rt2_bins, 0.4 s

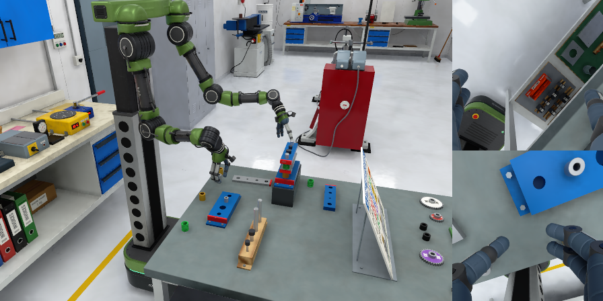R 476 -267 959, 2 0 -100, -29 -96 0, 42, tips 0 -30 146, 12 29 147, -12 29 147. L 692 225 981, 24 -3 -97, 58 -80 17, 126, tips 0 75 145, 12 -74 147, -12 -74 147. Base. Camera 943 -1575 1760, -29 85 -43, 95 31 -1

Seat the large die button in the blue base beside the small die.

0 102 186 128 126 131 110 171 128 128 128 128 128 128 128 128 128 128 128 128 128 128 128 0 128 128 128 128 128 128 128 128 128 128 128 128
